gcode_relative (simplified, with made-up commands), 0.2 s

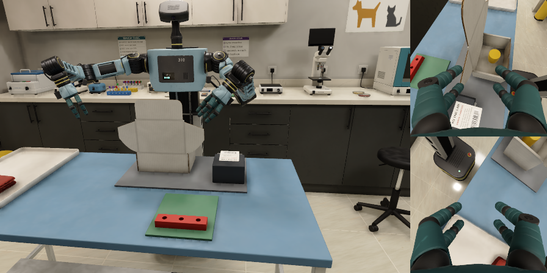R 489 -361 226, -10 33 -94, 84 54 10, 56, tips 19 -36 131, 19 36 131, -19 36 131, -19 -36 131. L 578 200 247, 15 -68 -72, -98 -21 -1, 55, tips 19 36 131, 19 -35 131, -19 -36 131, -19 36 131. Base. Camera 1592 322 514, -94 -11 -33, -11 99 -2

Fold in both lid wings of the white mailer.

T1 G91 G1 X13.4 Y44.2 Z5.5 A2.0 B1.5 C-4.8 S56.0
T2 G91 G1 X19.9 Y2.8 Z-4.7 A3.9 B1.1 C-6.0 S55.8
